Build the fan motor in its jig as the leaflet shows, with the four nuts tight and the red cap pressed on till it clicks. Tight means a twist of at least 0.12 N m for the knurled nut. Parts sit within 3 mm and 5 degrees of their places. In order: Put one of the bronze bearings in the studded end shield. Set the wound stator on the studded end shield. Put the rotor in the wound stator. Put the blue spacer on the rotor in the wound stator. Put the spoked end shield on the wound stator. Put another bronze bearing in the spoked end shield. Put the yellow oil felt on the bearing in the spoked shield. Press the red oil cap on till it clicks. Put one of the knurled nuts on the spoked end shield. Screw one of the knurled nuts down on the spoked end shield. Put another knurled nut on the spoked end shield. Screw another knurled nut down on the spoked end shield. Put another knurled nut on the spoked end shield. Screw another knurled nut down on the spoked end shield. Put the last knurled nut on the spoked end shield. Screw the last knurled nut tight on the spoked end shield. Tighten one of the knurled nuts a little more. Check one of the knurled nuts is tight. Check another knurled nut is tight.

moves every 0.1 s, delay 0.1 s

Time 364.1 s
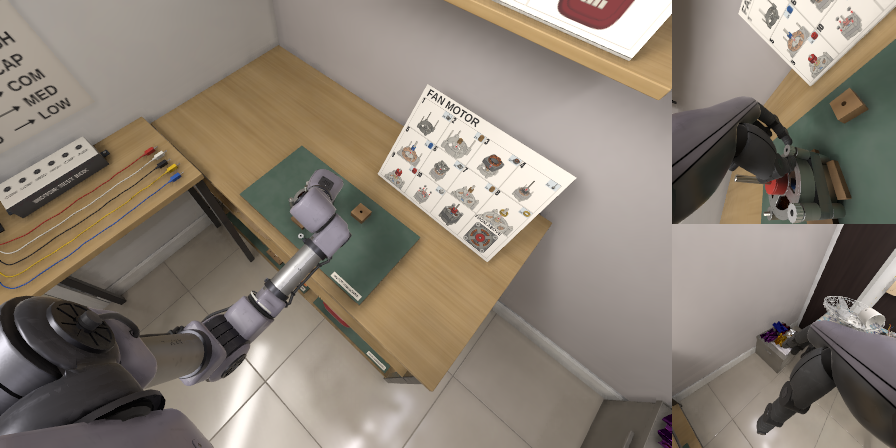C563 R609646215512594532594500465096t515488623i526605624m505606625r484606622l460602603e531653168 L493682362470593522469512406006t515468623i522438625m505455562r488457556l472461551e453651263 E543563

L502499502500447501500t500502500i500500501m500501504r500501503l500501502
L502499503501446501500t500502501i500499501m500501506r500503506l500501505
L501499503500445501500t500503501i500499501m500500506r500503507l500502505
L501499503500445501500i500499500m500500506r500501506l500501505
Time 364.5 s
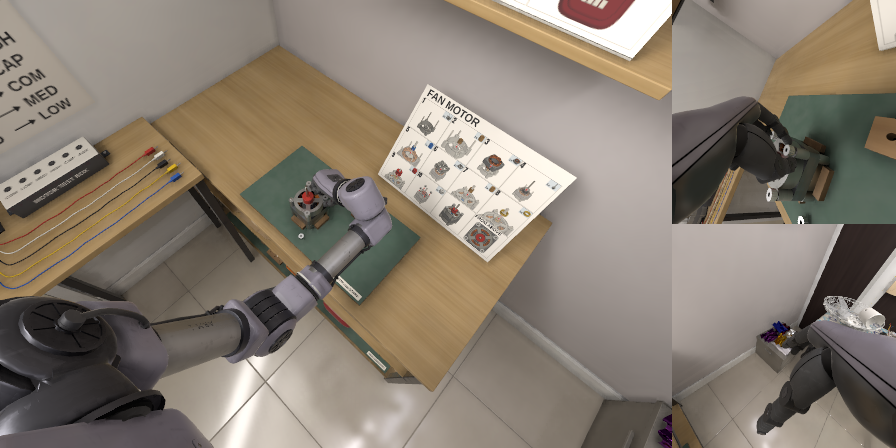C563 R609646216512594532594500465096t515488623i526605624m505606625r484606622l460602603e531653168 L493682362463593498537512408008t515470624i522437625m505456567r489459560l473462555e469645273 E543563

L499499503500446501500i500499500m500500506r500500504
L498498502499459501500t500496500i500503500r500500503l500500503
L498498500499481501500t500497500i500502500r500500502l500500501
Lt501491498i500507498m500500499r500500499l500500499
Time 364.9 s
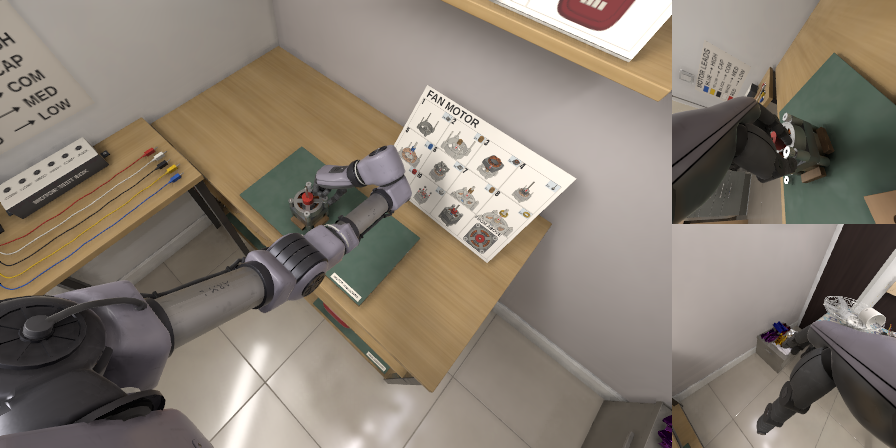C563 R609646216512594532594500465096t515488623i526605624m505606625r484606622l460602603e531653168 L494681362472593476586513450007t515469624i522438626m505456573r489460565l473463559e483628293 E543563

L499501498499501500500t501486496i499513496m500500497r500500497l500500497
L501501500500514500500t502483494i499516494
L501501499500534500500t502485495m500500497r500500497l500500498
L501501497500548500500t503484495m500500497r500500497l500500498
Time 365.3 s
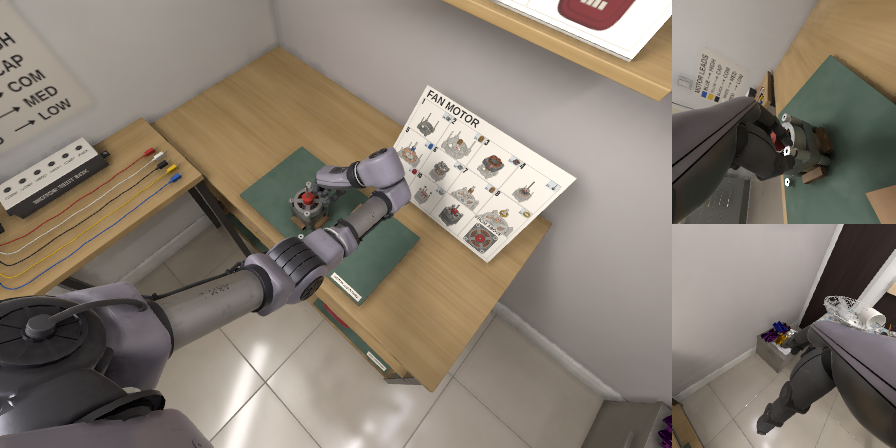C563 R609646216512594532594500465096t515488623i526605624m505606625r484606622l460602603e531653168 L494682362467593482572513432002t513465624i521442625m505456570r489460562l473463556e480634287 E543563

L500500496500554500500m500500497l500500498
L500500497501554500500t504485495m500500497r500500497l500500498
L499500497501553500500m500500497l500499498
L498500497500553500500m500500497r500499497l500499498
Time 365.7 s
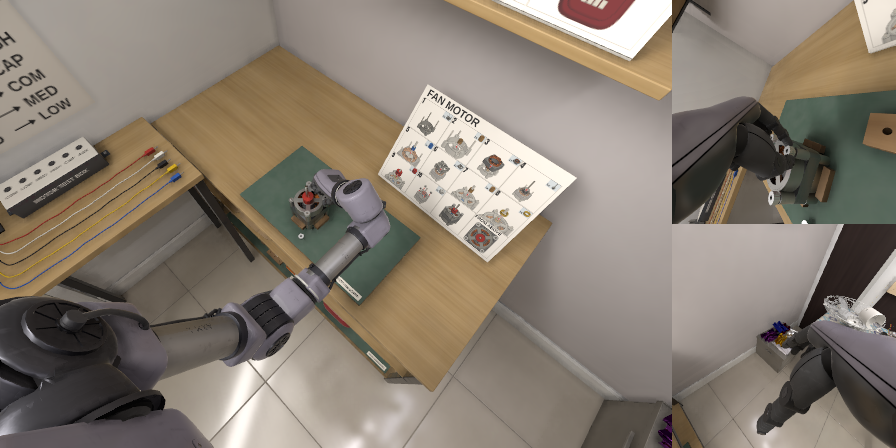C563 R609646216511594532594500465096t515488623i526605624m505606625r484606622l460602603e531653168 L493682362464593511502512401001t514465624i521441625m505456566r489460559l473462554e463648267 E543563

L498500497500555499500
L498500498501554499500m500499497l500499498
L498500499501552499500i499515494r500499499
L498499499500542499500
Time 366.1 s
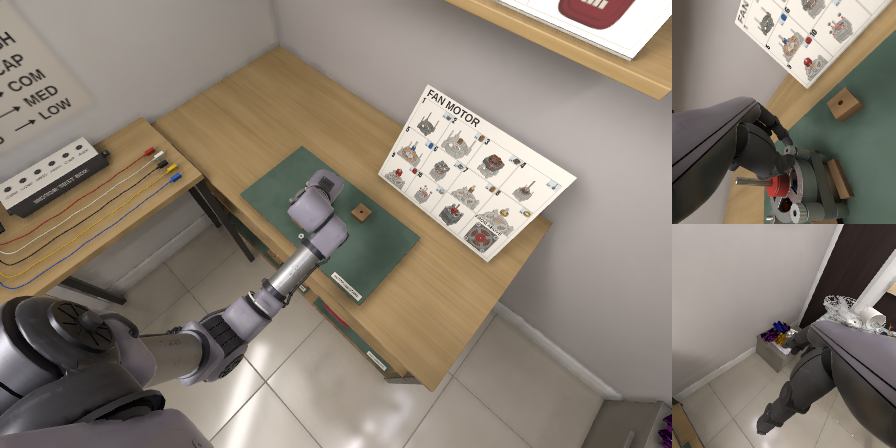C563 R609646216511594532594500465096t515488623i526605624m505606625r484606622l460602603e532653168 L493682362479592532437512423002t514465624i521441625m505455563r488459557l473461552e446652263 E543563

L499499499500522499500
Lr500498499l500499499
hold
hold
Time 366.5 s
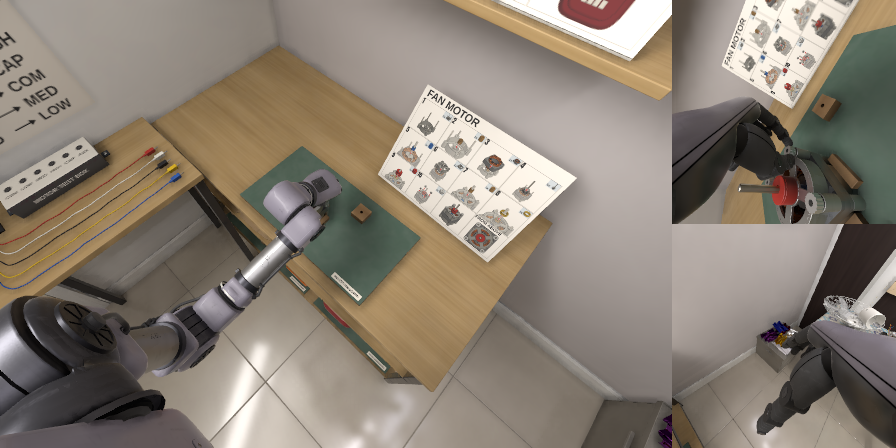C563 R609646216512594532594500465096t515488623i526605624m505606625r484606622l460602603e531653168 L493682362490592537418513445002t514465624i522441625m505455563r488457556l472460550e432651267 E543563

Lt502492498i499508497r500501500
L501500500499501500500t500499500i500501500
Lt500501500i500499500
L500500500500496500500
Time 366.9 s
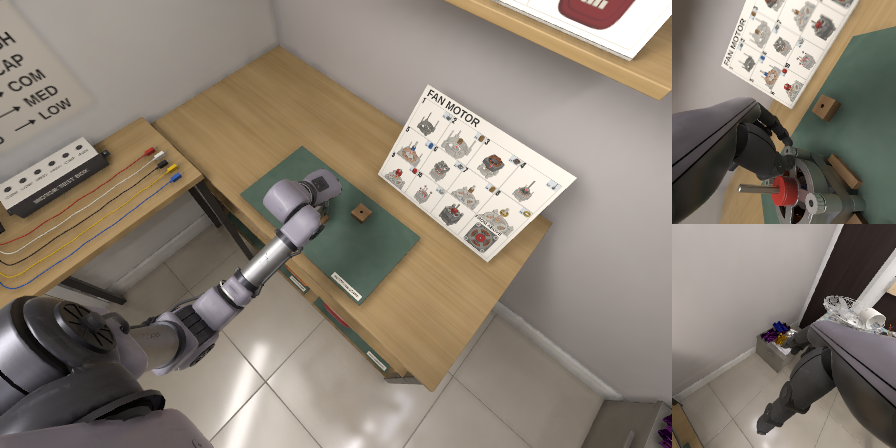C563 R609646216512594532594500465096t515488623i526605624m505606625r484606622l460602603e531653168 L493682362490593536417512445004t514466624i522440625m505455563r488458556l472460550e432651267 E543563

L501501500500478500500t500500499i500499500
L502501501500459500500t500501500i500499500
L504501501500450500500t500502500i500498500
L503500501500447500500t500502500
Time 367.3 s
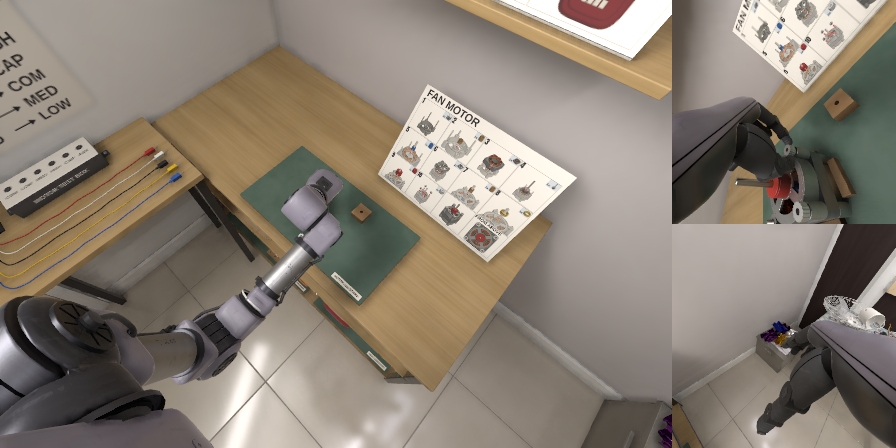C563 R609646215512594532594500465096t515488623i526605624m505606625r484606622l460602603e531653168 L493682362477593528447512416006t514467624i522438625m505455563r488458556l472460550e443652263 E543563

L502499502501446501500i500499500
L503499502501445501500t502501500i500501500
L503499503500446501500t501502500i500501500m500501504r500501504l500502504
L501499504500446501500t501502501i500499500m500501506r500501505l500501504
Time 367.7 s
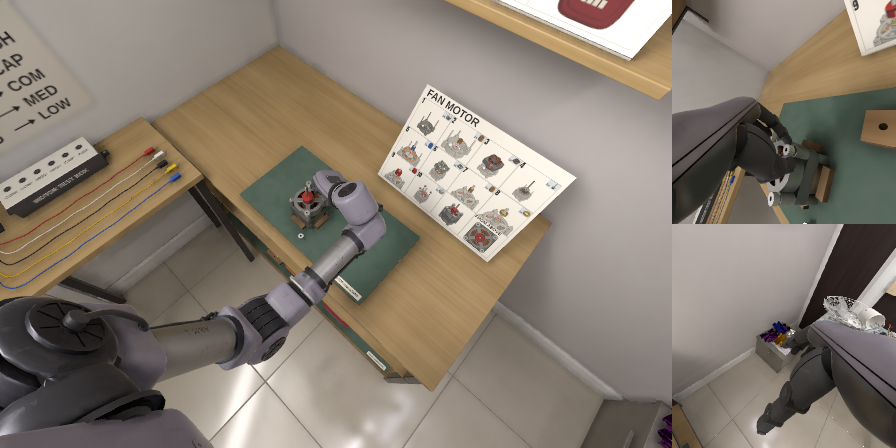C563 R609646215512594532594500465096t515488623i526605624m505606625r484606622l460602603e531653168 L493682362464593499534512407008t514469624i522438625m505455563r488458556l472460551e470644274 E543563

L500499503500446501500m500500506r500500507l500501504
L499499502499449501500i500501500m500500508r500501507l500501506
L498498502499466501500t501496500i500504500
L498498500
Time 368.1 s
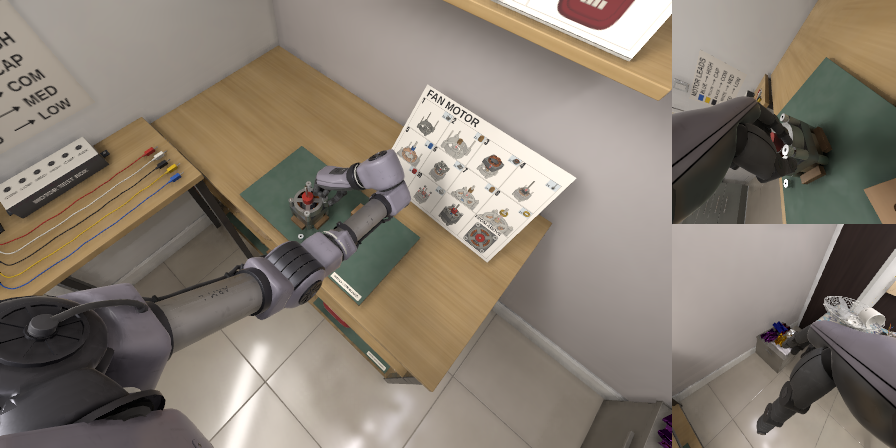C563 R609646216512594532594500465096t515488623i526605624m505606625r484606622l460602603e531653168 L494682362472593476585513449008t515470624i522438625m505456573r489460565l473462558e484627294 E543563

Lt501495499i500502499
L499501498499502500500t501490497i500507497m500500498r500500498l500500499
L501501500500519500500t501485495i499514495m500500497r500500497l500500497
L501501499500540500500t501484495i499515495m500500497
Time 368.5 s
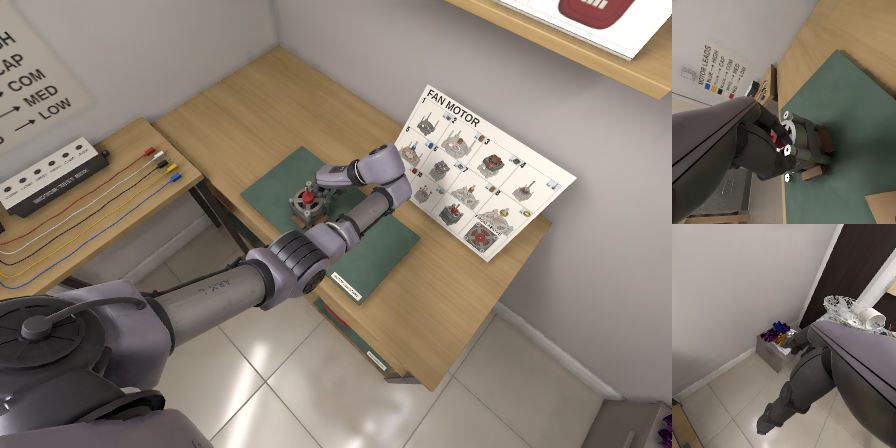C563 R609646216512594532594500465096t515488623i526605624m505606625r484606622l460602603e531653168 L494682362469593478580513441002t514466624i521441624m505456572r489460564l473462558e482630291 E543563

L500500496500551500500m500500497r500500497l500500498
L499500496500553500500t503485495m500500497r500500497l500500498
L498500496501555500500i499514494m500500497l500500498
L497500497501554500500m500500497r500500497l500500498
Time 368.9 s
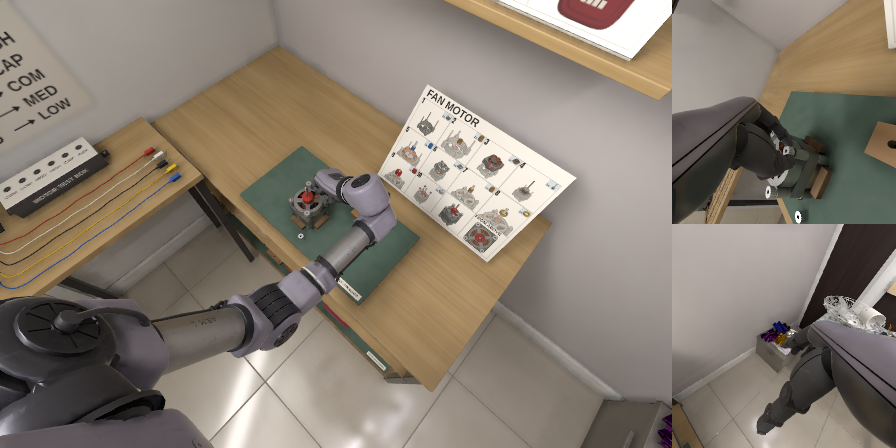C563 R609646216512594532594500465096t515488623i526605624m505606625r484606622l460602603e531653168 L494682362463593506515512402001t514465624i521441625m505456568r489460560l473462555e466647270 E543563

L496500498501553500500
L496500498501555500500m500500497r500499497l500499498
L496500499501553500500
L496499500501552499500m500500497l500499498
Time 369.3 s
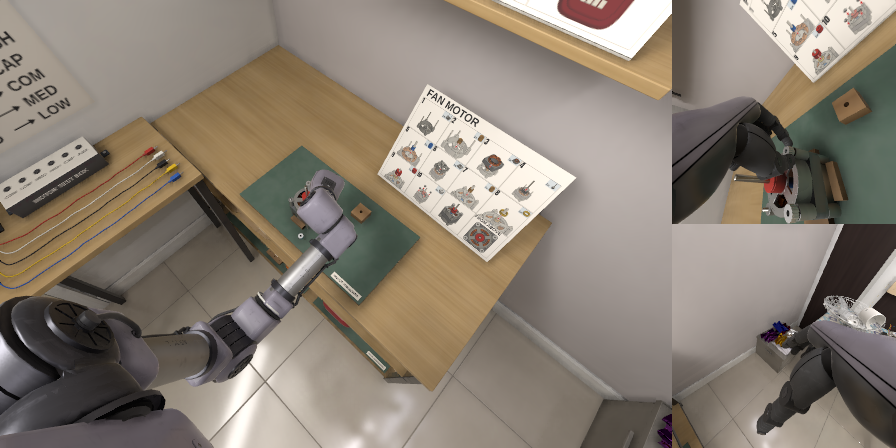C563 R609646216511594532594500465096t515488623i526605624m505606625r484606622l460602603e531653168 L494682361475593528448512415001t515465624i521441625m505456565r488459557l473462553e450652263 E543563

L497499500500537499500m500499498r500499499
L499499501500515499500
Lr500499499l500499499
hold
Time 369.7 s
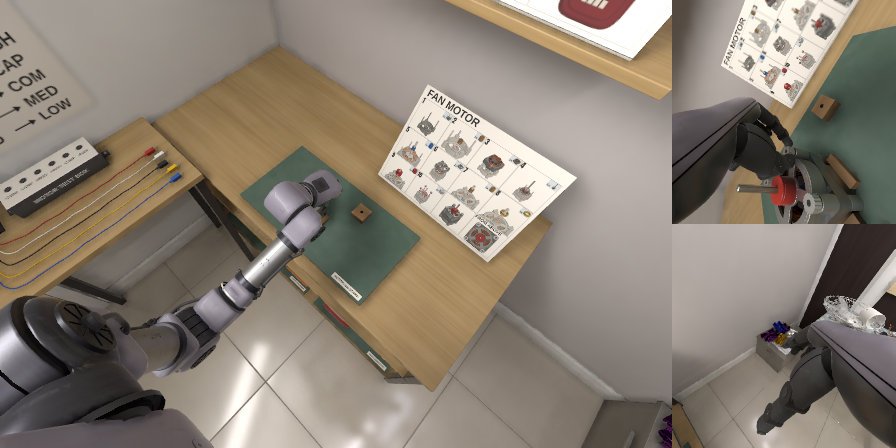C563 R609646215512594532594500465096t515488623i526605624m505606625r484606622l460602603e531653168 L493682361490592537418513445001t515465624i521442624m505455563r488458556l472461551e432651267 E543563

Lt503487496i499512496
Lt501494498i499506498
L500499502500501500500t499500500i500500499l500501501
Lt500501500i500499500
L500500501500499500500
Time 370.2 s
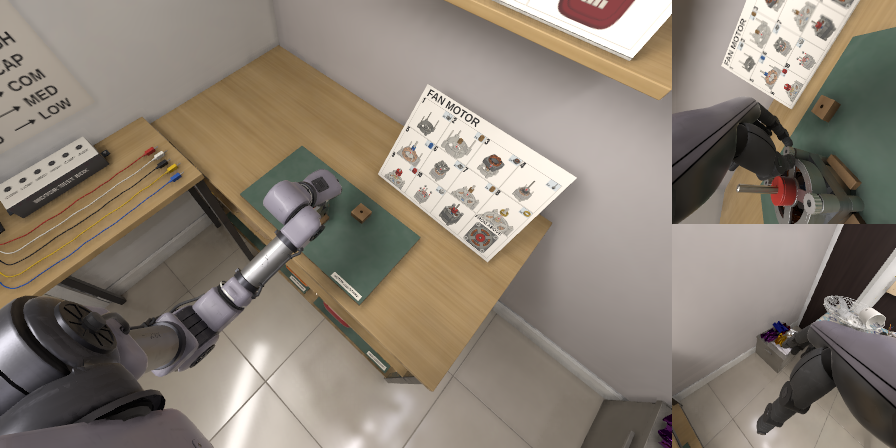C563 R609646216512594532594500465096t515488623i526605624m505606625r484606622l460602603e531653168 L493682362490593537417513445003t514466624i522441625m505455563r488457556l472460551e432651267 E543563

L501500501500484500500t500500499i500499500
L501501501500463500500t500501500i500498500
L503501501500451500500
L504500501500447500500t500501500
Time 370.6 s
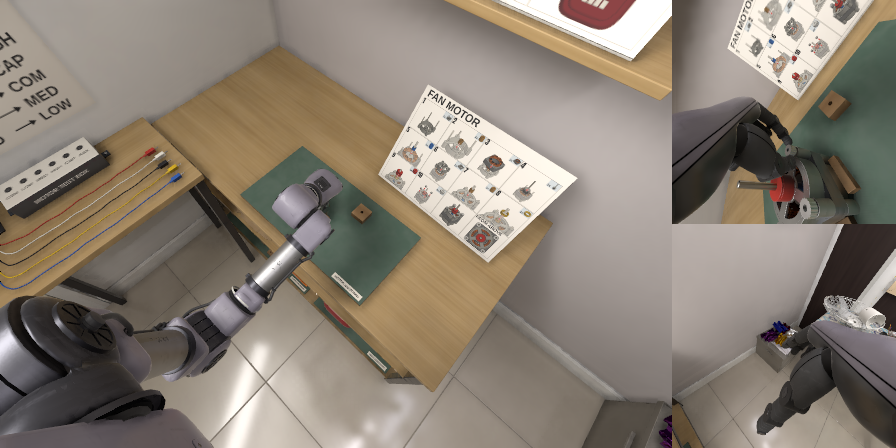C563 R609646216512594532594500465096t515488623i526605624m505606625r484606622l460602603e531653168 L493682362481593532434513426006t515467624i522438625m505455563r488457556l473461552e441652264 E543563

L503500502500445501500
L502500502500446501500t500501500i500501500m500500501r500501501
L502499502500446501500t500502500i500500501m500501505r500502504l500501503
L501499503500446501500t500503500i500499500m500502507r500502506l500501505
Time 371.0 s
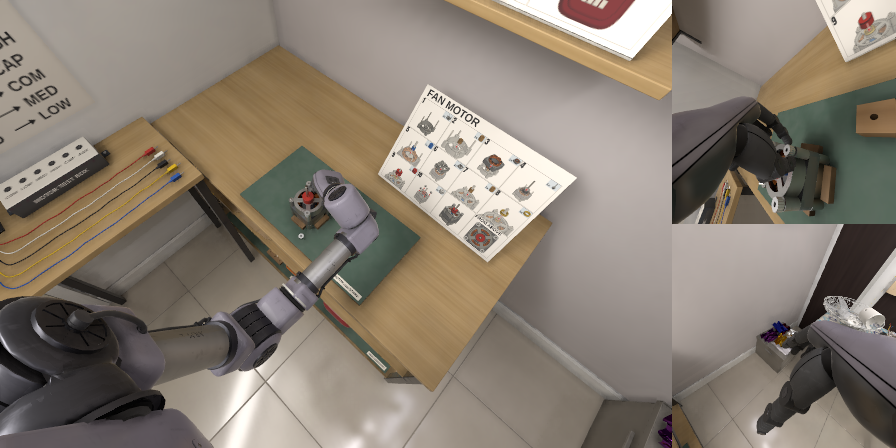C563 R609646216512594532594500465096t515488623i526605624m505606625r484606622l460602603e531653168 L493682362464593508509512401007t514468624i522438625m505455563r488458556l473461552e464648269 E543563

L500500503500445501500i500498500m500501507r500502506
L500499503500447501500m500500506r500500506l500500504
L498498502499460501500t501497501i500503501m500500505r500500505l500500503
L498498500499481501500m500500503
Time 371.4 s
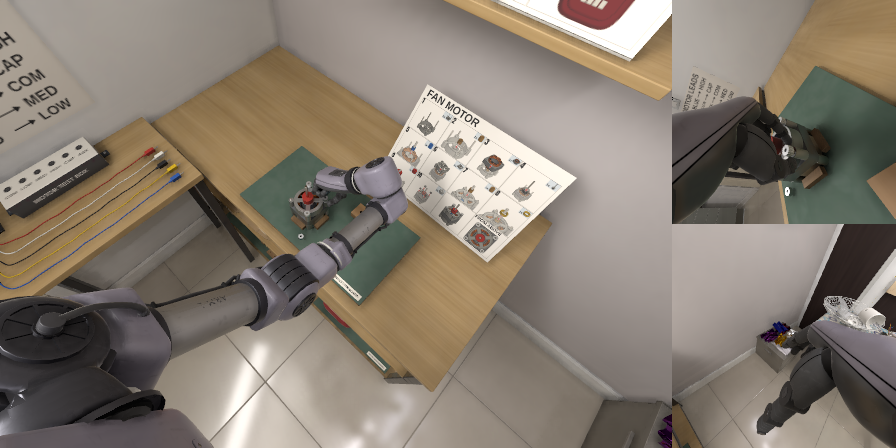C563 R609646216512594532594500465096t515488623i526605624m505606625r484606622l460602603e531653168 L494682362469593481577513438009t514471624i522437625m505457572r489460563l473462557e481632289 E543563

Lt501496500i500504500r500500501
L500501498499501500500t500497499i499504498
L501501500500514500500t500493498i499508497m500500498r500500498l500500499
L501501499500534500500t501489497i499513496m500500497r500500497l500500497
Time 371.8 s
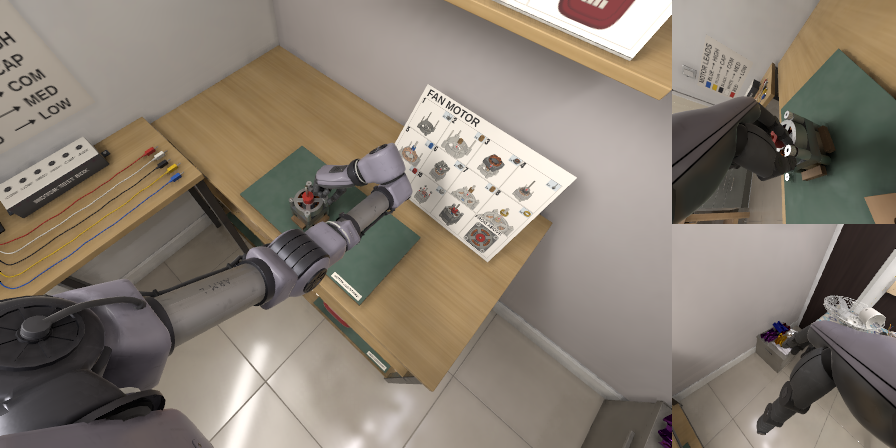C563 R609646216512594532594500465096t515488623i526605624m505606625r484606622l460602603e531653168 L494682362471593476585513449004t515468624i522440625m505457574r489460566l473462559e483629292 E543563

L500501496500549500500t502483495i499515495m500500497r500500497
L499500495500554500500i499514494m500500497r500500497
L499500496501554501500t502485495i499515494m500500497r500500497l500500498
L497501496501554501500t502488496i499513495m500500497r500500497l500500498
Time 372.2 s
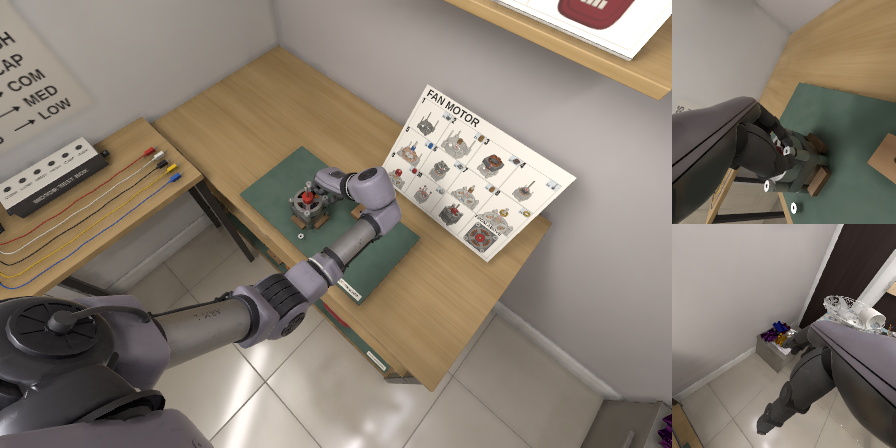C563 R609646216512594532594500465096t515488623i526605624m505606625r484606622l460602603e531653168 L494682362463593496540512409001t515465624i521442625m505456571r489460563l473462556e472643276 E543563

L496501497500553500500t502490497i499510497m500500497r500500497l500500498
L496500498500554499500t501492498i499509497m500500497r500499497l500499498
L496500499501553499500t501493498i499508497m500500497r500499497l500499498
L496500499501553499500t500495499i499507498m500500497l500499498
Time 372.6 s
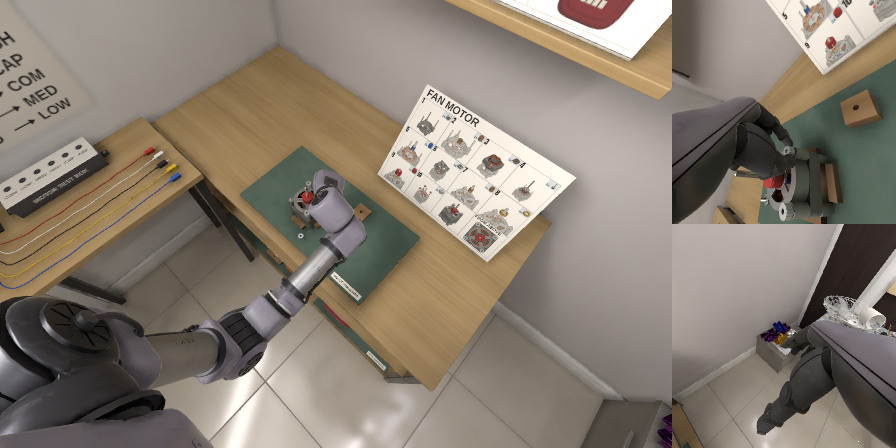C563 R609646216511594532594500465096t515488623i526605624m505606625r484606622l460602603e531653168 L494682362474593527453512413002t515466624i521442625m505456567r488459558l473462553e445652263 E543563

L497500500501541499500t501497499i500504499m500499498r500499499l500499499
L498500501500522499500t500497499m500499500r500499501
Lt500498499i500504498m500500502r500500502l500500502
Li500503499m500500503r500501503
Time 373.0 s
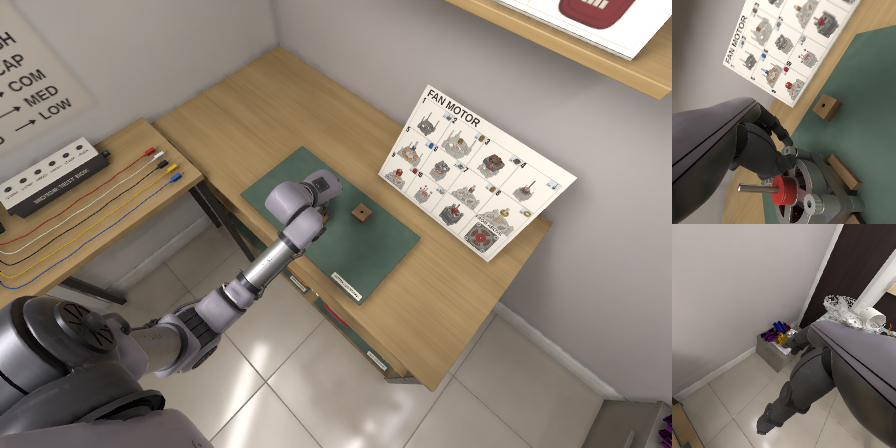C563 R609646216511594532594500465096t515488623i526605624m505606625r484606622l460602603e532653168 L494682362490592537418513444003t516466624i522441626m505456565r488458557l472461552e432651267 E543563

Lt500496499i500504499m500501503r500501503l500501503
L499500501500501500500t500498500i500502500m500500501r500500501l500500501
Lt500501500i500499500m500500499r500499499l500500499
Lt500502500i500498500
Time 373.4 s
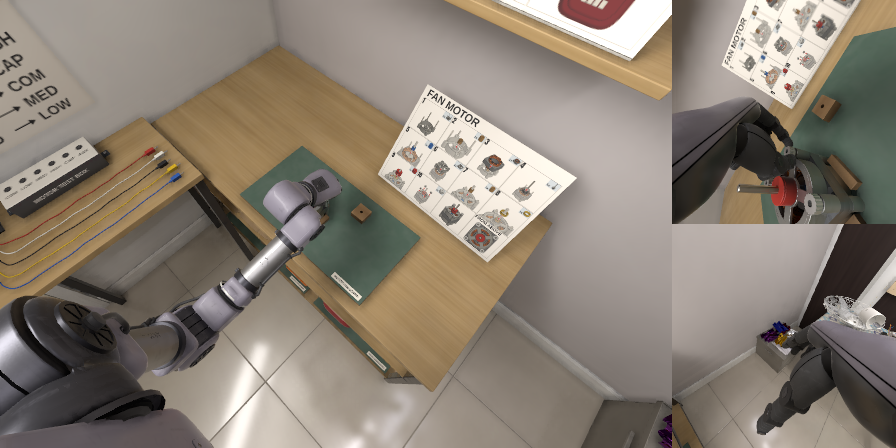C563 R609646216512594532594500465096t515488623i526605624m505606625r484606622l460602603e531653168 L493682362490593537417513445002t516466624i521442626m505456567r488459560l473461555e432651267 E543563

Lt500502500i500498500
L501500500500490500500t500502500i500498500
L502501501500469500500t500503500i500497500m500500501r500501501l500500501
L503501501500453500500t500503500i500496500
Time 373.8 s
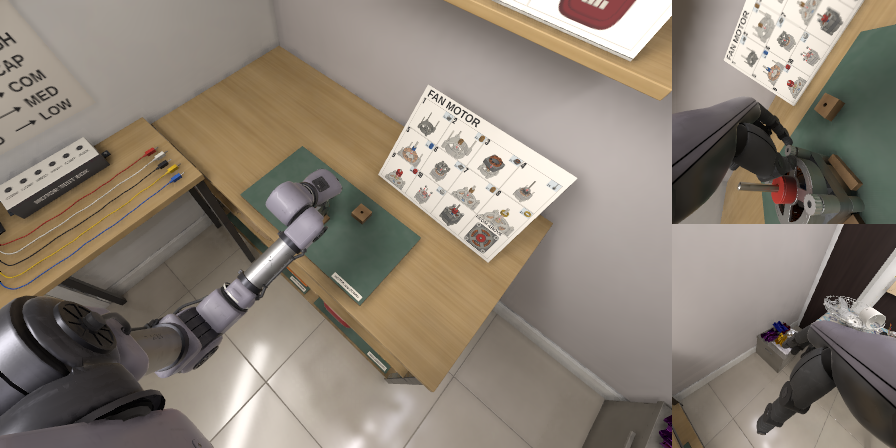C563 R609646216512594532594500465096t515488623i526605624m505606625r484606622l460602603e531653168 L493682362483593534430513430006t515468624i522438626m505456566r488458559l473461554e439652264 E543563

L504501500500447500500
L503500501500446501500t501503501i500499500m500500501
L503500501500446501500r500500501
L503500502500445501500m500500502r500500502l500501502
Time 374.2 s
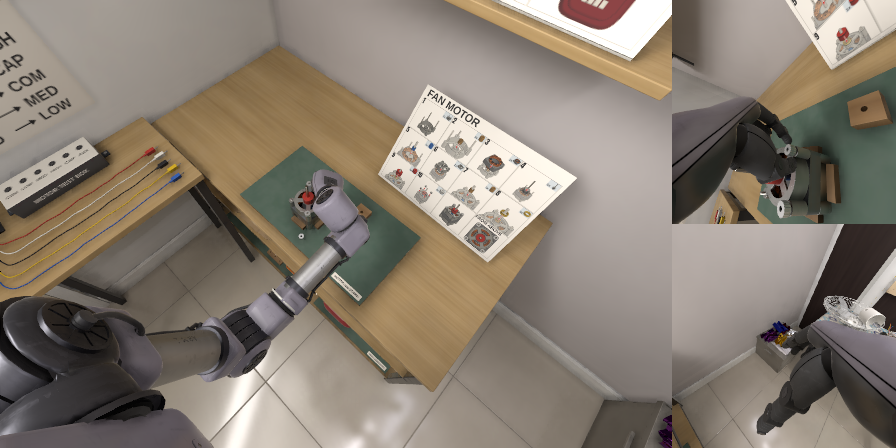C563 R609646216512594532594500465096t515488623i526605624m505606625r484606622l460602603e531653168 L493682362465593510503512401010t516471624i522436626m505456568r489459560l473461554e463649268 E543563

L502499503501446501500m500500504r500501504l500501503
L500498504500446501500t499500500m500500505r500501504l500501504
L500498503500447501500r500500503
L499498502500455501500t500497500i500502500m500500503r500500502l500500502
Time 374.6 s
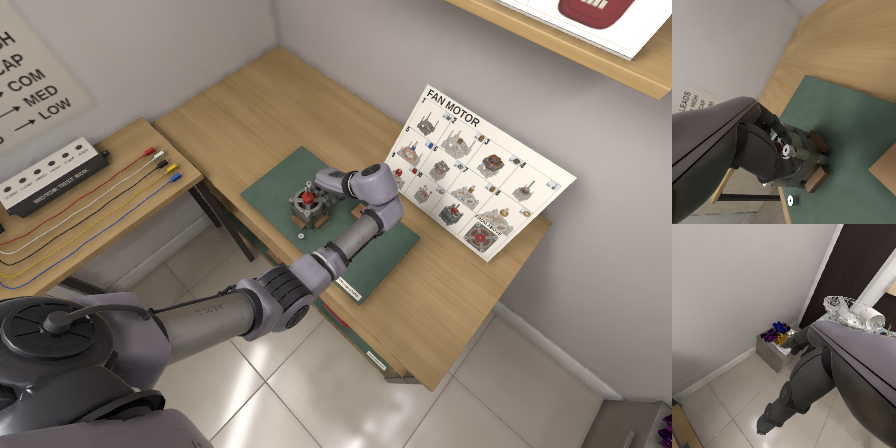C563 R609646216512594532594500465096t515488623i526605624m505606625r484606622l460602603e531653168 L494682362468593482573513433010t515472624i522437625m505456573r489460565l473462558e480634287 E543563

L498499500499474501500t500494500i500504500
Lt500497499i500502499
L500500499500500500500t500493498i499507498m500500499r500500499l500500499
L500500500500508500500t501487496i499512496m500500497r500500497l500500497
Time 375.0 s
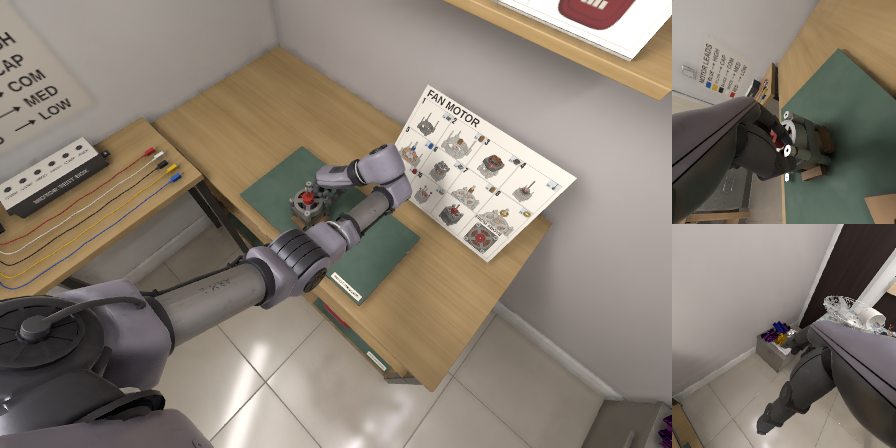C563 R609646216512594532594500465096t515488623i526605624m505606625r484606622l460602603e531653168 L494682362472593475586513451004t515467624i522439625m505456574r489460565l473462559e484626294 E543563

L501500500500527500500t502484495i499516494
L501500498500543500500t502484495m500500497r500500497l500500498
L500500496500550500500t503484495m500500497r500500497l500500498
L500500496500553500500m500500497l500500498
